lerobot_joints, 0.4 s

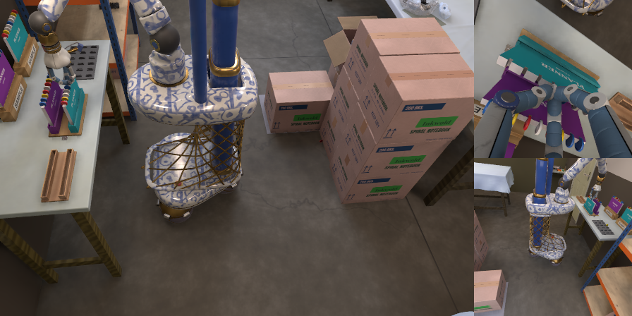R joints 42 30 61 118 -34 53 -54, 443 48 931, -1 -1 -100, -3 100 -1, 0, tips 0 -8 145, 4 5 145, -6 5 144. Torso joints 513. Base. Camera -21 1178 1915, -12 -58 -80, -99 12 6
{"j1.pos": 42.2, "j2.pos": 29.6, "j3.pos": 61.0, "j4.pos": 117.7, "j5.pos": -33.7, "j6.pos": 52.9, "j7.pos": -54.2, "grip.pos": 0, "thumb_x.pos": 0.0, "thumb_y.pos": -8.3, "thumb_z.pos": 145.3, "index_x.pos": 4.3, "index_y.pos": 5.3, "index_z.pos": 144.8, "middle_x.pos": -5.7, "middle_y.pos": 5.4, "middle_z.pos": 143.8, "t1.pos": 513.0, "forward.pos": 0.0, "left.pos": 0.0, "turn_left.pos": 0.0}

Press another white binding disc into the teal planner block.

{"j1.pos": 39.9, "j2.pos": 31.6, "j3.pos": 58.5, "j4.pos": 118.3, "j5.pos": -36.1, "j6.pos": 50.8, "j7.pos": -52.4, "grip.pos": 27, "thumb_x.pos": 0.0, "thumb_y.pos": 20.5, "thumb_z.pos": 123.5, "index_x.pos": -27.6, "index_y.pos": -16.5, "index_z.pos": 110.2, "middle_x.pos": 24.8, "middle_y.pos": -15.1, "middle_z.pos": 112.4, "t1.pos": 512.9, "forward.pos": 0.0, "left.pos": 0.0, "turn_left.pos": 0.0}
